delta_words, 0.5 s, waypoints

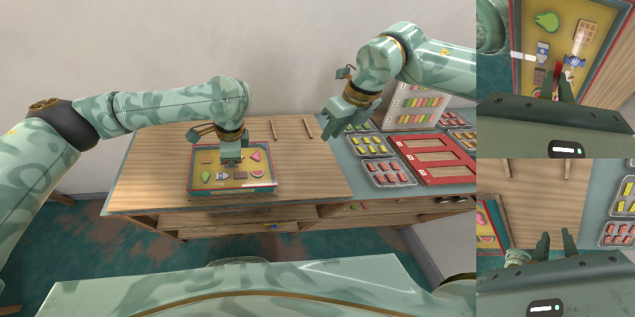R 267 340 313, 0 100 0, 95 0 32, 25. L -20 394 260, 0 100 0, -6 0 100, 11. Base. Camera 487, 0 83 56, 100 0 0

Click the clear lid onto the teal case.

R right 0 L down 7 tipaway 0 close 11 B500500500
